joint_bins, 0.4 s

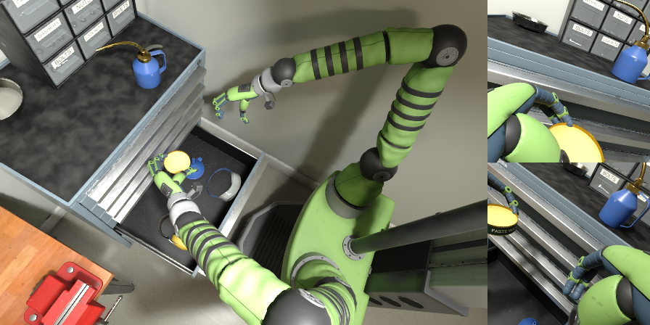R joints -15 11 -2 119 -26 20 14, 567 -135 569, -3 9 -100, 95 31 0, 72, tips 15 -3 144, 23 84 143, 6 84 144. L joints 1 22 0 124 -52 -27 75, 632 99 537, 18 -78 -60, -98 -17 -7, 88, tips 15 10 145, 23 -93 144, 6 -94 144. Torso joints 325. Camera 412 391 1384, 5 -43 -90, -87 -46 17

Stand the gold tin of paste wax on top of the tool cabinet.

128 128 128 128 128 128 128 155 128 128 128 128 128 128 128 128 128 85 112 106 104 201 172 101 156 127 129 128 128 128 128 128 128 128 128
